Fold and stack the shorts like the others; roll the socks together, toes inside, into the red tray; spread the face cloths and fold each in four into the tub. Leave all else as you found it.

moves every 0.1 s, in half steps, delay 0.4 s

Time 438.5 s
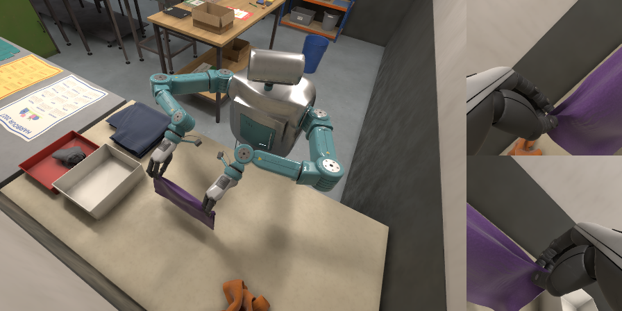C552 R442677365477592467450460423004t517542622i521561626m505560625e429650464 L492677332478591466550540576002t518459623i522442625m504441625e588647353

hold
hold
hold
hold
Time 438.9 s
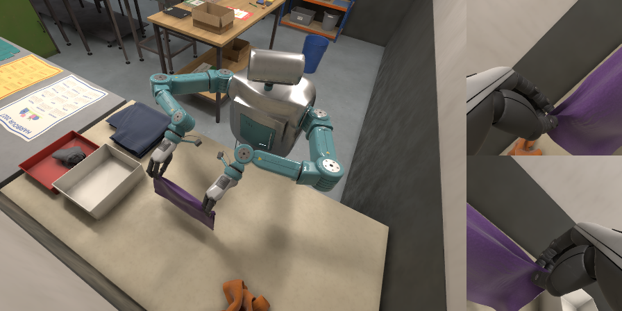C552 R442677365477592467450460423004t517542622i521561626m505560625e429650464 L492677332478591466550540576002t518459623i522442625m504441625e588647353

hold
hold
hold
hold
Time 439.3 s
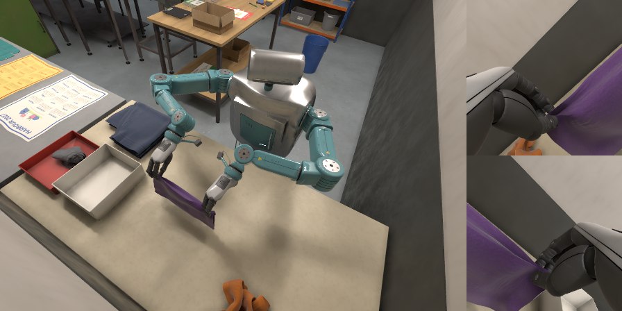C552 R442677365477592467450460423004t517542622i521561626m505560625e429650464 L492677332478591466550540576002t518459623i522442625m504441625e588647353

hold
hold
hold
R500502500e500494500 L500502500
R500506500 L500506500
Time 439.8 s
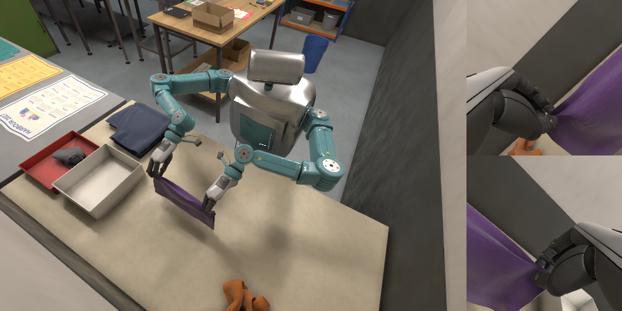C552 R442677365477592467450460423004t517542622i521561626m505560625e429650464 L492677332478591466550540576002t518459623i522442625m504441625e588647353

R500510503 L500512500
R500516503497500500500 L501518501497500500500
R500522503496500502500 L501524501
R501526501496500502500 L501526501497502503500
R501526501496500502500 L501526501497502503500
R502526504496500502500 L503526503496500502500e504512498
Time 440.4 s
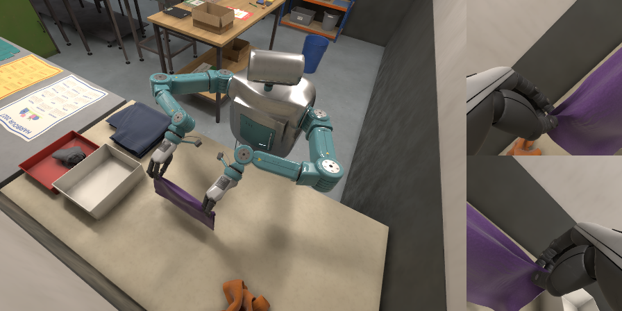C552 R442678365477592467450460423004t517542622i521561626m505560625e429650464 L492678332478591466550540576002t518459623i522442625m504441625e587648353

R505524510495500503500 L505522510495500503500e503508500
R508520515493500505500 L508520515493500505500e507510498
R513514522493500505500 L512516519493500505500t500482492
R514512523495500503500 L515512522495500503500
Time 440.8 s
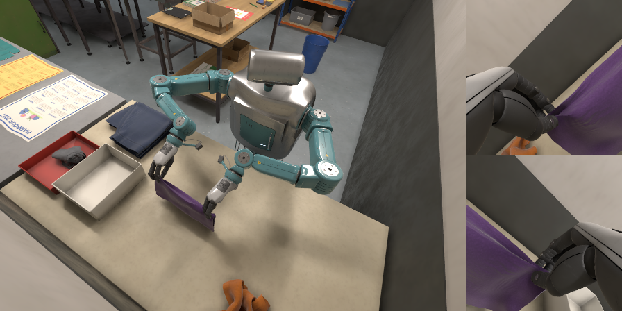C552 R442683365476590464450457425004t517542622i521561626m505560625e428653465 L492684332476590465550543575002t518459623i522442625m504441625e588651352

R516510525495500503500 L516508525495500503500
R516510525495500503500e497504513 L516510525495500503500
R516510525496500504500 L516512525495500503500
R514510523496500504500 L516512525495500503500
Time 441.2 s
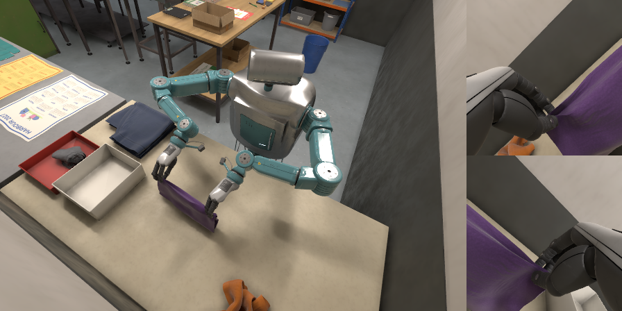C552 R444688368474588460451453427004t517542622i521561626m505560625e427657467 L494688335474588461549547573002t518459623i522442625m504441625e589653352

R514516523495500503500 L517514523495500503500
R513518522495500503500 L515516522496500504500
R514518520495500503500 L513520522496500502500
R514520520496500504500 L512522519496500502500e497510500
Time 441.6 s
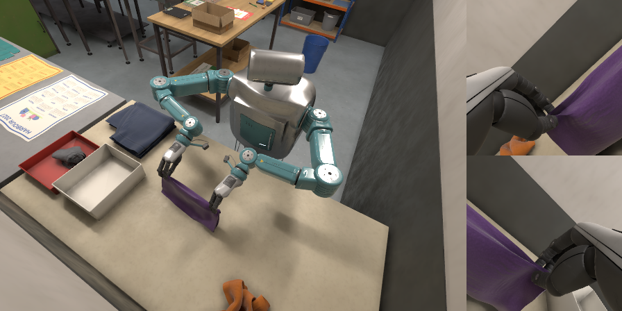C552 R447690374471586457453448429004t517542622i521561626m505560626e426659470 L497690341471585457548552571002t518459623i522442625m504441625e592656352

R512522519496500504500 L510522519495500503500e497510500
R511522518496502502500 L511520518
R511520518496500502500 L511520518496500502500
R511522518496500502500 L511522518495500503500
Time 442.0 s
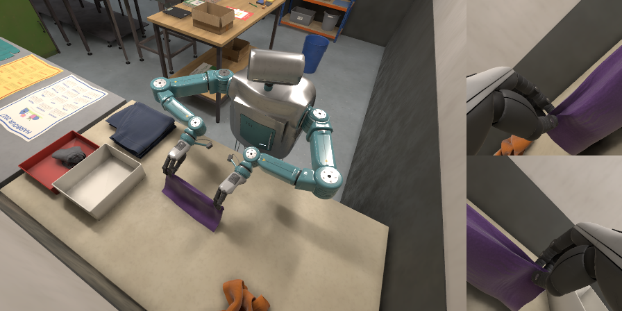C552 R450693379469583453454444431004t517542622i521561626m505560626e426662472 L500694345469583454547555569002t518459623i522442625m504441625e592659352

R511522518496500504500e501512501 L511522518
R511520518496500504500 L511520518497500503500
R512518516496500502500 L512518516497500503500
R509520516496500502500 L511518518496500502500
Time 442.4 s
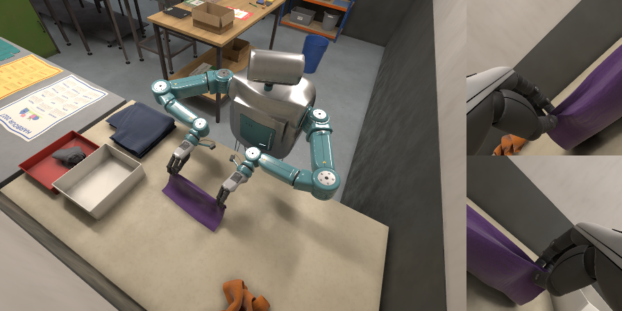C552 R452697382468581451455442432004t517542622i521561626m505560626e426665473 L502698349468581451545558568002t518459623i522442625m504441625e592661352

R509520516 L511518518496500502500
R511518518497500503500 L511520518496500502500
R514518518 L512518516e495510503
R511518518496500502500t501516493 L511518518497500503500e493510502
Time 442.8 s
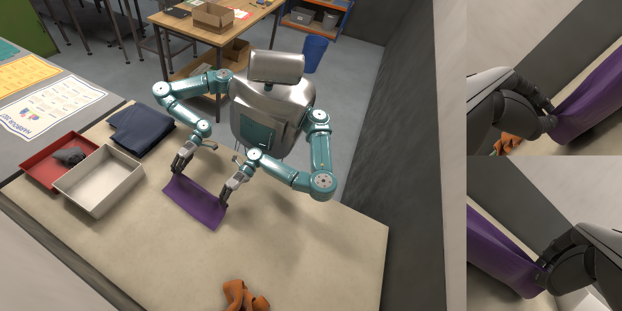C552 R455702386466579449456439434004t517542622i521561626m505561626e426668474 L505702352466579449544561566002t518459623i522442625m504441625e592665352

R511518518496500502500 L511518518
R511520518 L509520516497500500500
R512518516497500503500 L509518516496500502500
R509518516e503510500 L511518518
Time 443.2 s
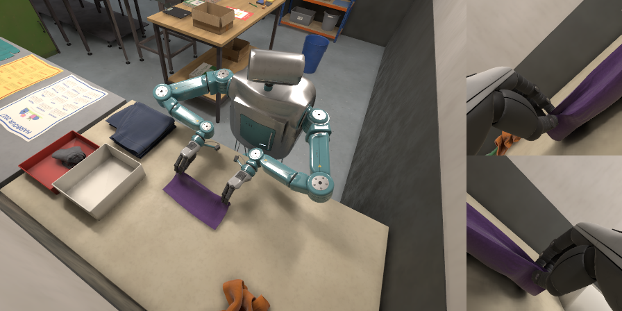C552 R457705389465577447457437435003t517543622i521561626m505561626e427672474 L507706356465578447543563564002t518459623i522442625m504441625e591668353

R508516515497500500500 L511516515499500501500
R508514512497500500500 L509514514499500501500
R506512511499500501500m500491496 L508512509497500500500
R505506507 L503506505
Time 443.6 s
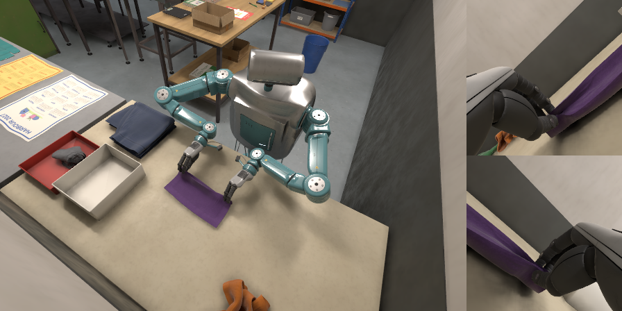C552 R459709393464576446458435437003t517543622i521562626m505561626e427675475 L509710359464576446542565563002t518459623i522442625m504441625e590672353

hold
hold
L500500500
hold
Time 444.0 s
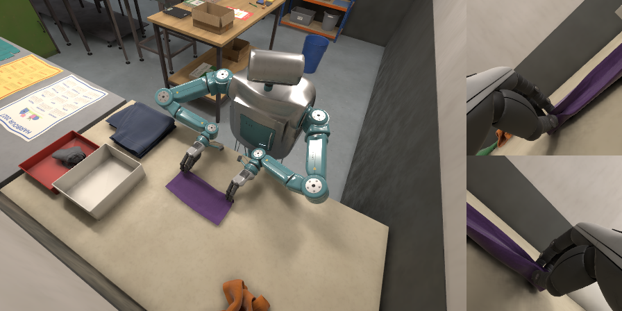C552 R461712396463575444459433438003t517543622i521562626m505561626e428677476 L511713362463575445542566562002t518459623i522442625m504441625e590675354

Li498515494m501508497
R500498497499500501500t500510496i499487495m500494497 L499498499500498503500t499489496i498511496m501505498
R497496495t499498500i500495498m500498498 L498496496t498500499i499504498m500501499
R495494493t499486502i500504499m500505499 L497494495t497513502i500493500m500493500
R497494495t499489502i501500499m500501499 L495494493t497508502i500498500m500498500
R497494497503500497500t499485502i500507500m500507500 L497494495503500497500t498513501i500492500m500492500
R499494499507500495500t499493501i500503501m500503501 L500496497507500495500t499504500i500498500m500498500
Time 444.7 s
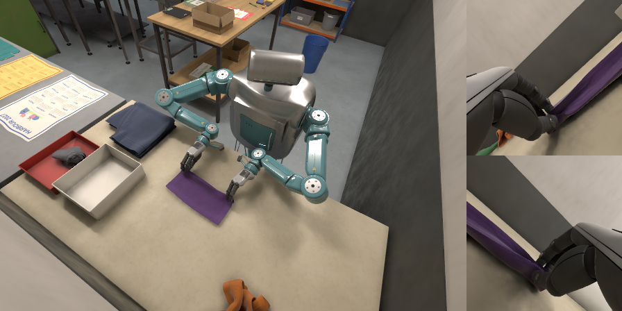C552 R461712396463574444459433438004t516542622i521562626m504561626e428678475 L511713362463574444541567562002t518459623i521441625m504441625e589675354

R501494501512500492500t500491500i500508500m500508500 L502496504512500492500t500508500i500493500m500493500e504484496
R503496505518500489500t500499500i500502500m500502500 L503494505518500489500t500501500i500498500m500499500
R503494508523500486500t500494500i500507500m500506500 L505494507523500486500t500506500i500493500m500494500
R505494507526500483500t500498500i500502500m500502500 L505494507526500483500t500502500i500498500m500498500
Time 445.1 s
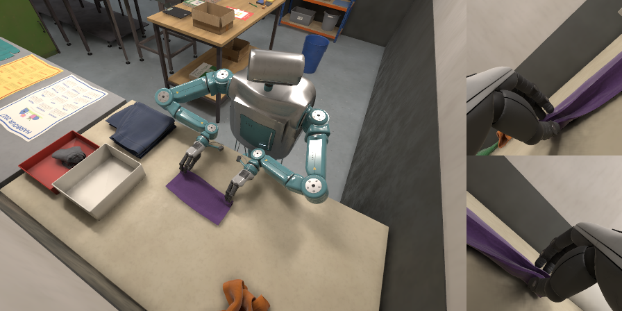C552 R460711395463575445459434438018t515530624i521564625m504564625e428677475 L511711361464575445541566563016t515469625i521438625m504437625e590675354

R504488504527500481500t500493500i500507500m500507500e494464495 L503488505527500481500t500507500i500493500m500493500
R501480501527500481500t500498500i500501500m500502500e494458492 L501480501527500481500t500502500i500498500m500498500e508466494
R497472497527500481500t500494500i500506500m500507500e495456493 L498472496527500481500t501507500i500493500m500493500e508460494
R495472493526500483500t500498500i500502500m500502500 L497470492526500483500t501507500i500493500m500493500e507464495
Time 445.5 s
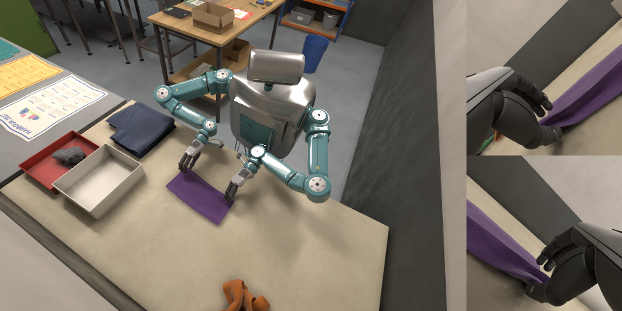C552 R461711396469584455454445430031t515524624i521570625m504570625e427673476 L511711363470584455546555570027t515474624i521432625m504432625e591671353

R498480493518498489500t500495500i500505500m500505500 L500478494518502489500i500494500
R500490494510492495500t500498500i500502500m500501500 L505488494t500504500
R502492491504484498500t500496500i500504500m500503500 L512492492504502498500
R502490489504478498500t500498500i500502500 L519486488504502498500
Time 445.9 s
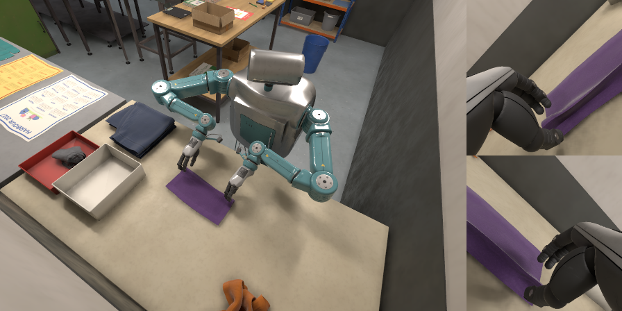C552 R462706397483595474447469421043t515518624i521576625m504576625e425663475 L512707363483595475552530580040t515480624i521425625m504425625e593663352

R503488484506472500500t500497500i500503500m500503500 L523482483505502497500
R504488480507468498500 L526480480504502496500
R504488480507466498500t500497500i500503500m500503500 L527482481504504496500
R504488480507466498500 L527482481505504497500
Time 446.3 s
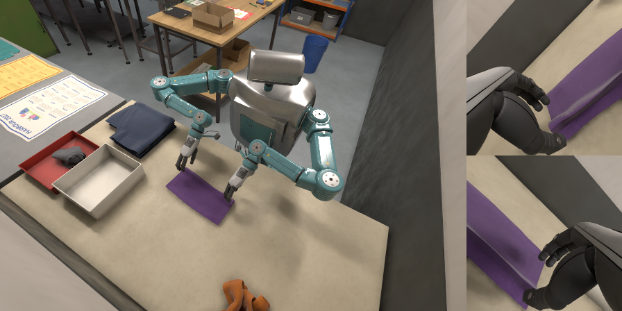C552 R462704395489597480453477415050t515514624i521580625m504579625e425661476 L514704362487597481554523581050t515485624i521421625m504421625e597661351

R507488480507466498500t501497500i500503500m500503500 L529482480505502497500
R509490478507466498500 L527480479505502497500
R507492477507466498500t500497500i500503500m500503500 L526482480507504495500e537480506
R507492477507466498500 L526484480507504495500
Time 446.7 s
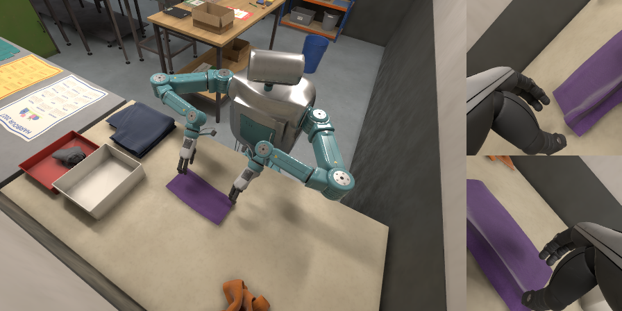C552 R463702392493598483471482406055t515512624i521582625m504582625e424659478 L519700359489598484556519580050t515486624i521421625m504421625e603659351

R509496478507466498500t500497500i500503500m500503500 L526484480
R509498478506468500500e504488480 L526486480503502497500
R508498475504466501500t500497500i500502500m500502500 L526486480503502497500
R509500478503466503500t500497500i500502500m500502500 L524486482
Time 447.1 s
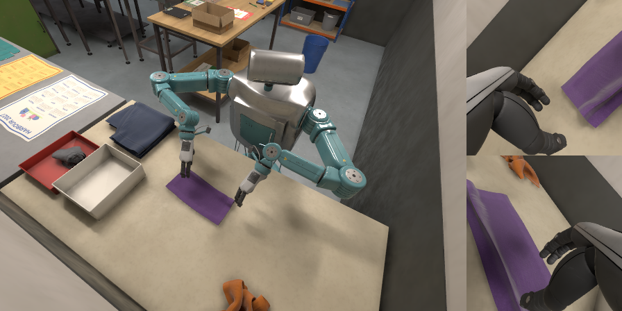C552 R465699387498599487496487401060t515509624i521585625m504585625e424656478 L525696355491599489559514580050t515486624i521421625m504421625e612656352

R510500480503466503500 L523488480501500499500
R511500478503466503500t500498500i500502500m500502500 L521488479
R510500477503466503500 L523488477
R510502477503466503500t500498500i500502500m500502500 L520488478503500500500
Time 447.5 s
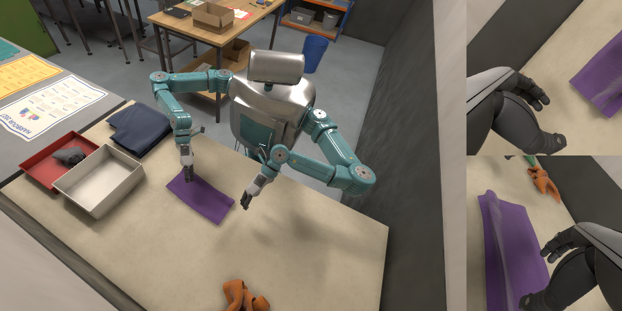C552 R467699383501600492520492402066t515507624i521587625m504587625e425654474 L530693350493599492560511579050t515486624i521421625m504421625e619654354

R511500475503466503500 L520490478
R513500477503464503500t500498500m500502500 L521490476
R513502477503464503500 L521490476
R513500477503466503500i500501500 L518490476501500499500
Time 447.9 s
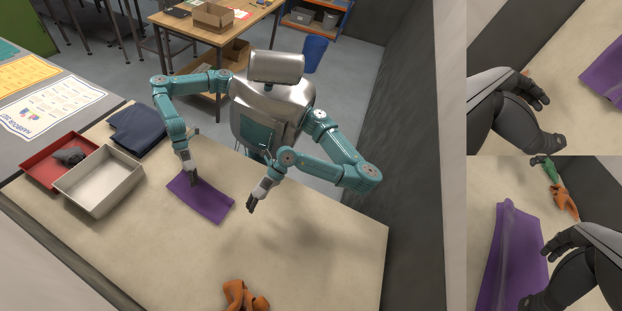C552 R469699378501600494544494410070t515504625i521590625m504589625e427655467 L535690346494600492561510579050t515486624i521421625m504421625e625654356

R513500477501470501500t500499500m500501500e524500455 L517492478
R510500480501474501500 L516492479
R506500487501482501500 L511494488
R505500491501488501500 L507496493
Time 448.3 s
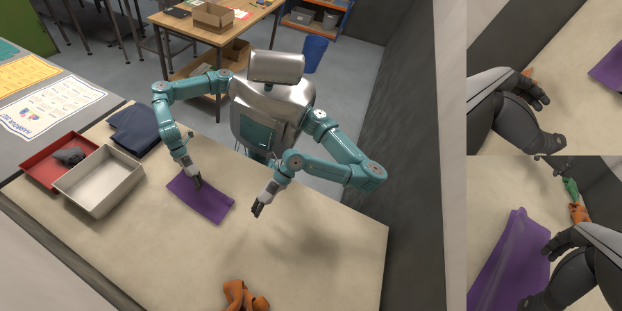C552 R472699372501600497568498427074t515502625i521591625m504591625e432657456 L540688341494600494561509579050t515486624i521421625m504421625e631653358

hold
hold
hold
R500504500
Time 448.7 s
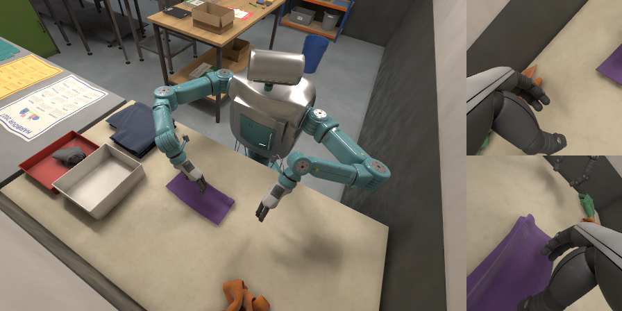C552 R474699369500600499579499439075t515502625i522591625m504592625e436657450 L543687337495600494561508579050t515486624i521421625m504421625e633653359

R501508499t500502500i500498500m500497500
R505514497500498500500t500503500m500499500
R507518495t501510500i499493500m500496500
R507524493501498499500t500503500i500496500m500496500
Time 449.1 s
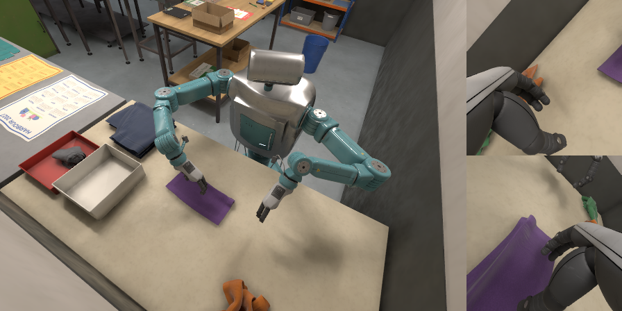C552 R474699368500600499580499440075t515502625i522591625m504592625e436657449 L543686337495600494561508579050t515486624i521421625m504421625e633653359

R507526493t500503500m500498500
R507526495t500510500i500493500m500494500
R505526497500498500500t500503500i500497500m500496500
R503526497t500504500i500497500m500498500
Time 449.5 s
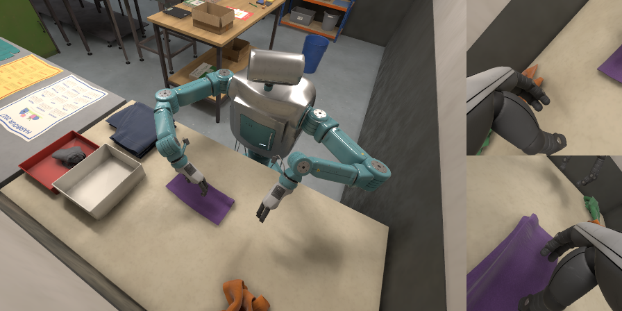C552 R475702368500600499581499441066t515507625i521587625m504590625e437659449 L543686337495600494561508579050t515486624i521421625m504421625e633653359

R503526497t500509499i500492500m500495500
R501522499t500500499i500499500m500499500
R503520500t500505500i500496500m500497500
R501514499t500495500i500503500
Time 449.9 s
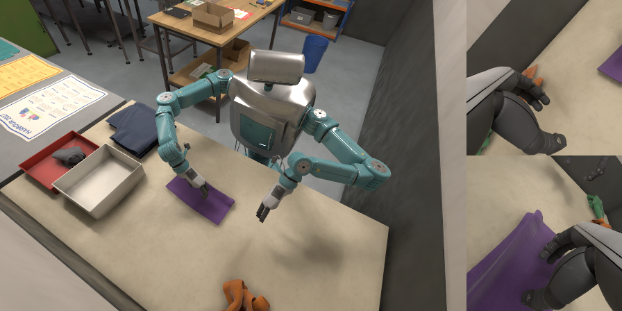C552 R476708367501600500582499442056t515512625i521582625m504584625e438663447 L543686337495600494561508579050t515486624i521421625m504421625e633653359

R500510500m500499500
Ri500503500
hold
hold
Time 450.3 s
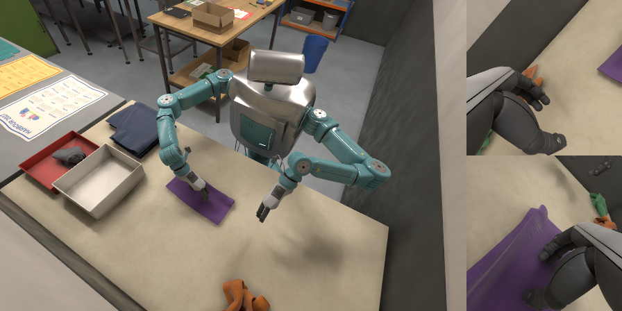C552 R477712366501600500582499442049t515516624i521579626m504582625e439665447 L543686337495600494561508579050t515486624i521421625m504421625e633653359

hold
R500502500
R500504500
R500508500
R500508500
R500508500
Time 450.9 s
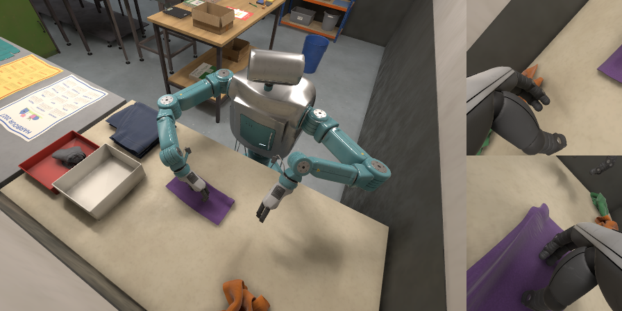C552 R477713366501600500582499442054t515513624i521581626m504581625e439665447 L543686337495600494561508579050t515486624i521421625m504421625e633653359

hold
R500506500
hold
R500508500t499500501
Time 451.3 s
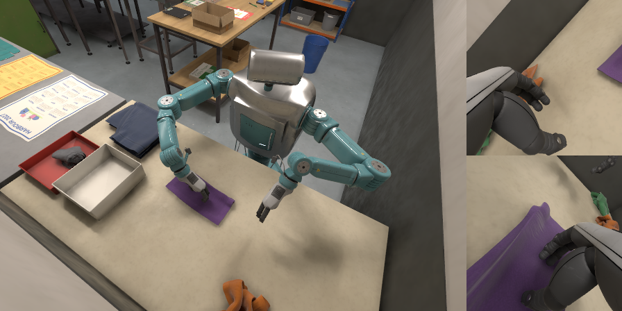C552 R477714366501600500582499442054t515513624i521581626m504581625e439666447 L543686337495600494561508579050t515486624i521421625m504421625e633653359

Rt499502500i500498500m500498500
R500506500500500500500t500508500i500495500
Rt501516498i500490499m500495499
Rt501523496i499486498m500493499
Rt501521496i499486498m500492499
R500508500t501511498i500492499m500493500
Rt500502500
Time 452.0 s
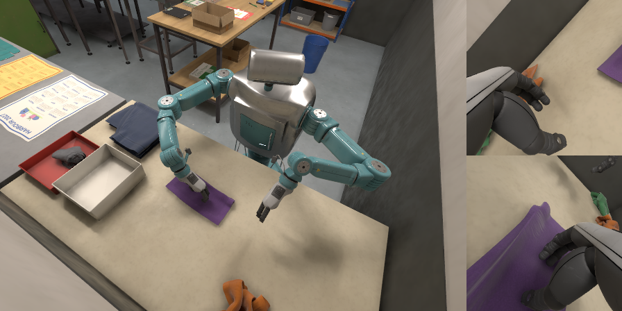C552 R477714366501600499581499442050t515515624i521579626m504580625e439666447 L543686337495600494561508579050t515486624i521421625m504421625e633653359

Rt499497502i500499501m500497501
Rt499496502i500500501
Rt499494502i500502501m500500501
Rt499490502i500506501m500503501
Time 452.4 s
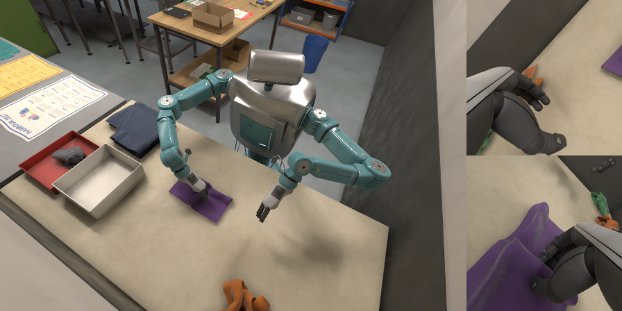C552 R477715366501600499582499442019t516535621i520567624m504572624e439666447 L543686337495600494561508579050t515486624i521421625m504421625e633653359

Rt499487502i500508501m500505501
Rt500488501i500508500m500505500
Rt500489500i501507500
Rt500491500i501506500m500503500
Rt500492501m500503501
